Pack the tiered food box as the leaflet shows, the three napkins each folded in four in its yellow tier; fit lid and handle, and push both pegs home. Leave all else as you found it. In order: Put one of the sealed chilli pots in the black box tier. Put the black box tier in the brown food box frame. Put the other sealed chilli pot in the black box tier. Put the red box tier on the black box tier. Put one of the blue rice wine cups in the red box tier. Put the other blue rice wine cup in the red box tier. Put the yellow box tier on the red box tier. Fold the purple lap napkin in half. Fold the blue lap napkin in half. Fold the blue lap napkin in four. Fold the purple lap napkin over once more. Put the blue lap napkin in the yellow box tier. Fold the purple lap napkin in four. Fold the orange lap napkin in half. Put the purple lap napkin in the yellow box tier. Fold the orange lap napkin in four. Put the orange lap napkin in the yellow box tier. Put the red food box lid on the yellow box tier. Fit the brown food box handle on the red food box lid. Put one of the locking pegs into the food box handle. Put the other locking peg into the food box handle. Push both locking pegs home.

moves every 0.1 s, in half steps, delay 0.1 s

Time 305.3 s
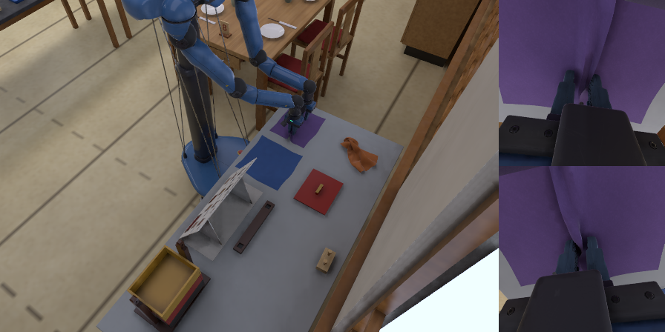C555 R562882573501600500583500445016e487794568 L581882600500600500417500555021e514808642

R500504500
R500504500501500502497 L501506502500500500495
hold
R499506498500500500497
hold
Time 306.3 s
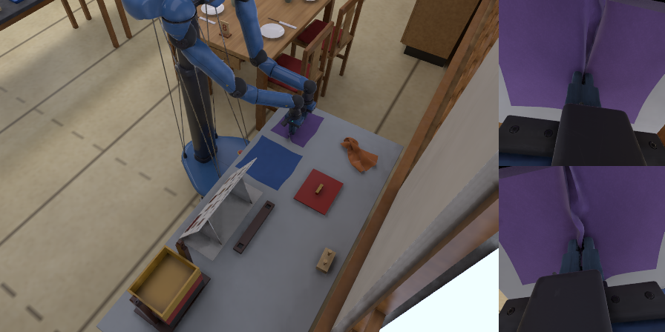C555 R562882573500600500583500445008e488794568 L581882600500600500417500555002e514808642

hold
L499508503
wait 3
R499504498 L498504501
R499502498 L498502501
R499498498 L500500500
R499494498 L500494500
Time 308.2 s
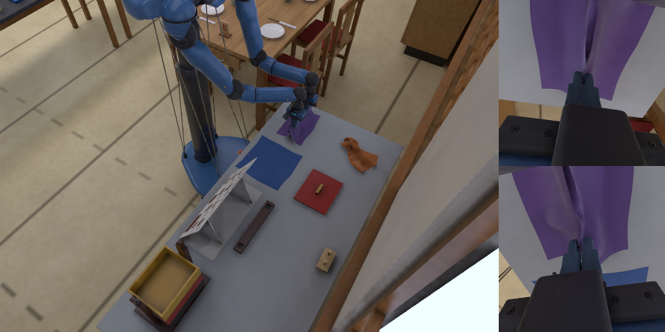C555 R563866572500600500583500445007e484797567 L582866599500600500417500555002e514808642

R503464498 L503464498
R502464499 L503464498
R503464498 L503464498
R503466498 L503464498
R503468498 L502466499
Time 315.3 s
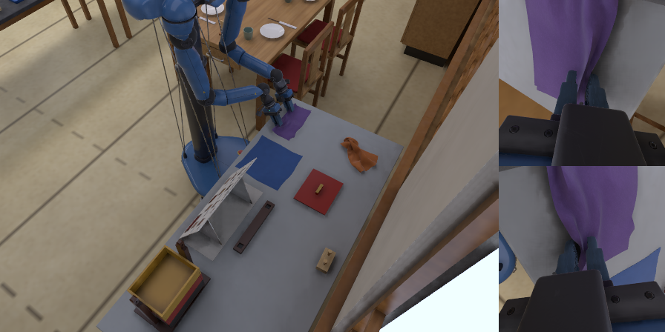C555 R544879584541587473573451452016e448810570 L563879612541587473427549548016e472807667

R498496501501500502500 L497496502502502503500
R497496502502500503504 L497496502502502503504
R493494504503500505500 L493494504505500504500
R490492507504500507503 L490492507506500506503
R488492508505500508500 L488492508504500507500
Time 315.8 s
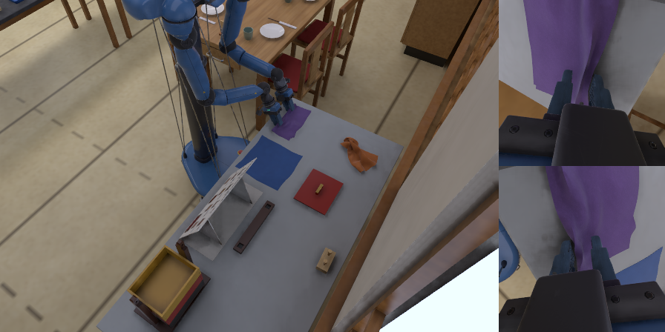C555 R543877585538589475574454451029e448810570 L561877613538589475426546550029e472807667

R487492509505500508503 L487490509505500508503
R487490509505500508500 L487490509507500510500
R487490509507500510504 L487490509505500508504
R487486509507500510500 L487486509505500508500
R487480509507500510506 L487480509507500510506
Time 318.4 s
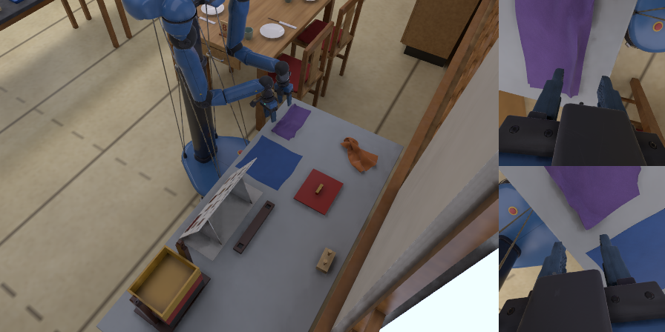C555 R531861579514598489555483418047e445811567 L552862609515598491418517555047e482809664

R488496467504532499500 L497498473501500504497
R488498467506532501497 L497498473499500503500
R486496468506532501500 L498498475501500502500
R486496468504532499500 L498498475502500503500
R488496467504532499500 L497498473502500503500
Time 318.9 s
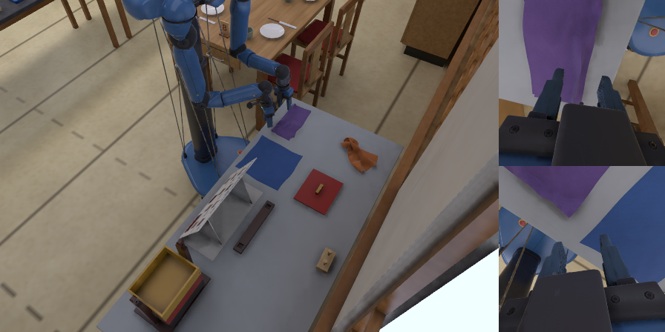C555 R527860570511599490527488404047e442811565 L552862602512599492418515555045e487810662

R488496467504532499500 L495498474502500503500
R488498467503532501500 L497498473
R488498467503532501500 L497498473501500502500
R489496469504532499500 L497498473502500503497
R488496470506530498497 L497498473
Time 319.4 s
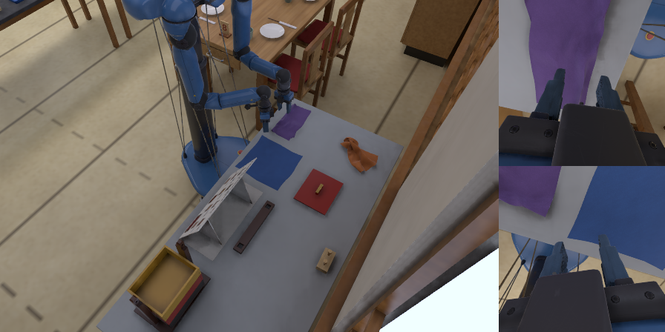C555 R523860560508599492493492401044e439811564 L551861593510599494417511555044e493811656

R488496467504530499500 L498498475499500503500
R488496467504532499500 L497498473499500503500
R489496469504532499500 L495498474502500503500
R489496469504532499500 L497498473
R488498467504532499500 L497502473501500502500
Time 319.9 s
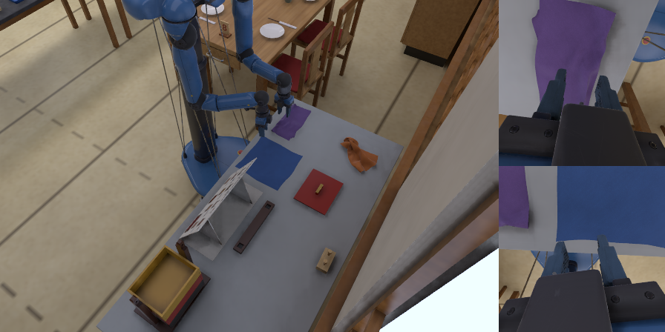C555 R520859552507600494466497406041e438811564 L550861587507600495417509555041e496811652

R489500469503532501500 L496502472501500502497
R492500469503532501500 L496502472
R495500467503532501497 L496504472501500502500
R495502467503532501500 L496506472
R496504469503532501500 L496504469499500503500
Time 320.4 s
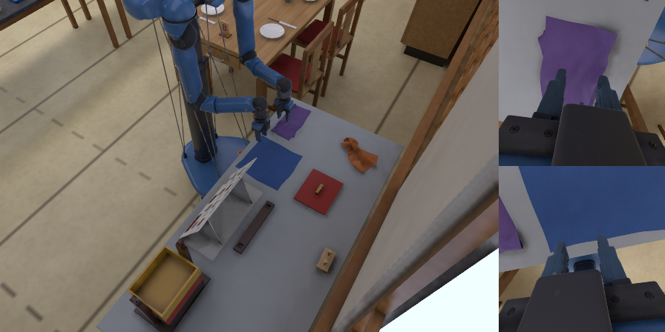C555 R518859542505600496436500423041e438811563 L548862578506600497417506555038e501811645

R499504469500532500500 L496504472
R498504468500532500500 L496506472
R498504468501532502500 L495506470501500502500
R499504469503532501500 L495504470
R499504469502532499500 L495504470
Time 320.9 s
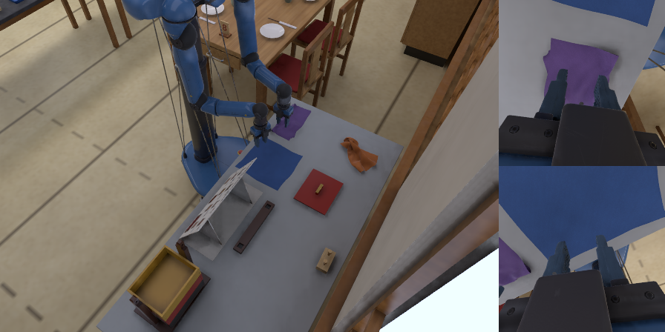C555 R517860534503600497417501444038e440811562 L547864571504600497417505555038e503810640

R498504468500532500500 L495506470
R498504468501534502500 L496506472501500502500
R498504468501534502500 L496506472501500502497
R499504469500532500500 L495504470
R497504471500530500497 L495504470
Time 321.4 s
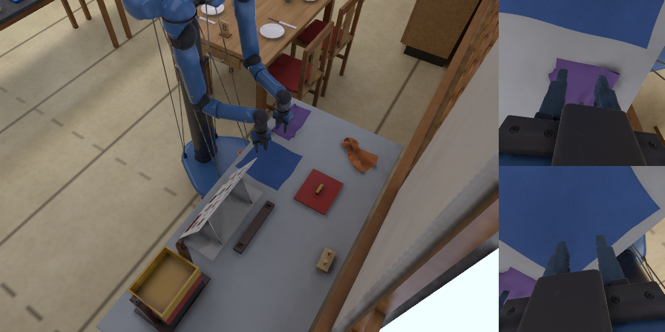C555 R516861525502600498404501473038e443811560 L546865563503600498417503555038e506808634

R496506469503532501500 L496506472501500502500
R498504468503532501500 L496506472
R499504469501532502500 L495504470
R499504469501532502500 L495504470499500503500
R498504468500532500500 L496506472
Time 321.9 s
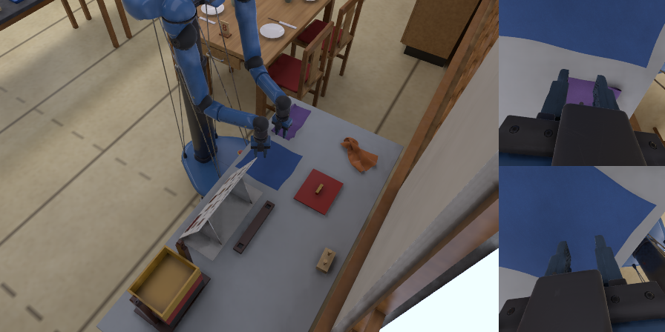C555 R516863517501600499400501504035e447810557 L544867554502600499417503555035e508806627

R497504471500532500500 L497506471
R497506471502532499500 L495504470
R499508469502532499500 L495504470501500502500
R498516468501532502500 L496510472
R499526469501532502500 L496516476
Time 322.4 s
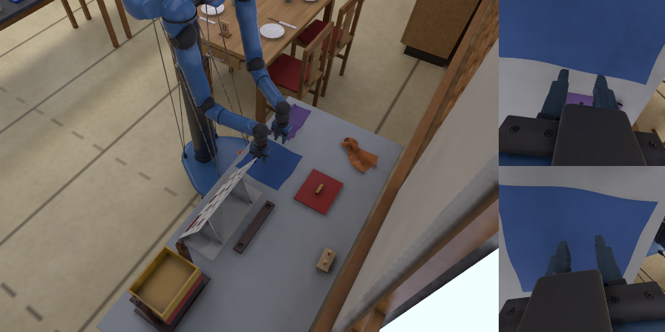C555 R515865507500600500407500538035e450809553 L543869545500600500417501555035e511802618

R501538473500528500500 L496524483
R500548478499522498500 L498532489
R498544489499512498500 L499532496
R499534498 L500528500
R500526500 L500524500
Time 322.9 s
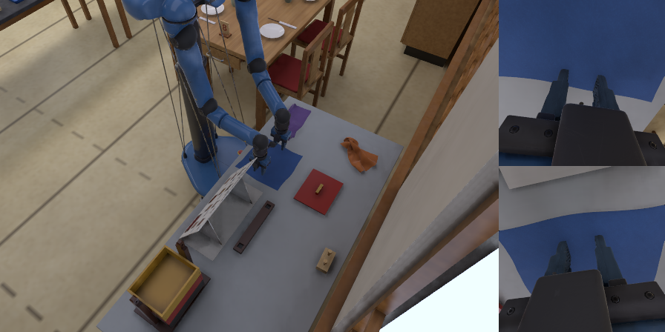C555 R515876501500600501417500555035e452808550 L542877542500600500417500555035e512800614

R500520500 L500516500
L500508500
R500502500
hold
R498500501
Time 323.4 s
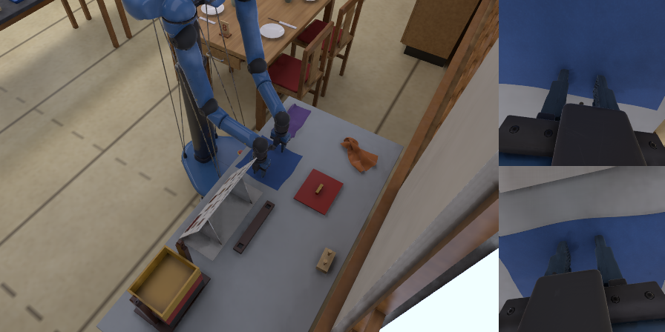C555 R515880501501600500416500555035e453808550 L542880542500600500417500555035e512800613

hold
hold
R500500500 L500502500
R500502500 L500504500
R500502500 L500506500
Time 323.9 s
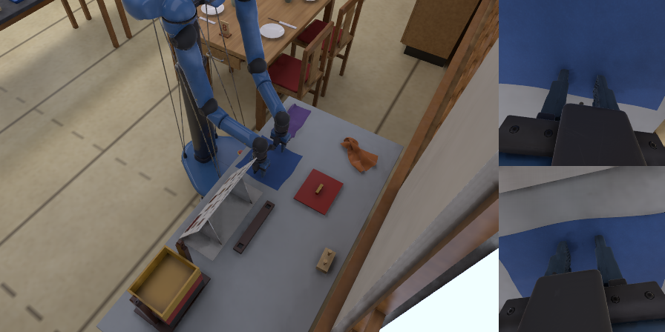C555 R515880501501600500416500555035e453808550 L542880542500600500417501555035e512800613

R500502500 L500506500
R500502500 L498506501
R500502500 L498506501
R500502500 L500506500
R500502500 L501506502500500500497
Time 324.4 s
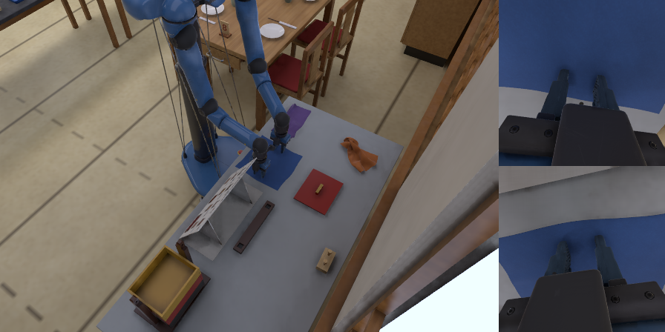C555 R515881501501600500416500555035e453808550 L542882542500600500417501555035e512799612

R500502500500500500495 L501506502500500500493
R500502500
R500502500
R500504500
hold
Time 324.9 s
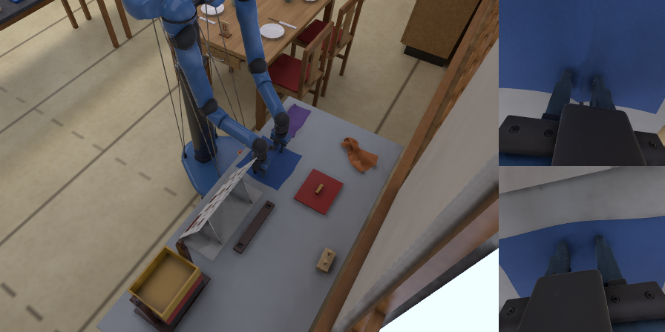C555 R515881501501600500416500555035e453808550 L542882542500600500417500555028e513799612

hold
R502502499
R502504499
hold
hold
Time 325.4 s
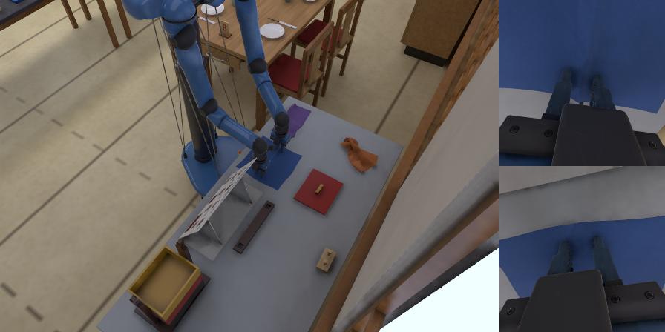C555 R515882501501600500416500555030e453808550 L542882542500600500417500555028e513799612

hold
R500504500
hold
hold
R501506502
hold
R500504500
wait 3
R500506500
hold
L499508503
R500504500
hold
L499506503
R500506500
hold
R500504500
hold
L499508503
hold
R500506500
L499506503
hold
R500504500
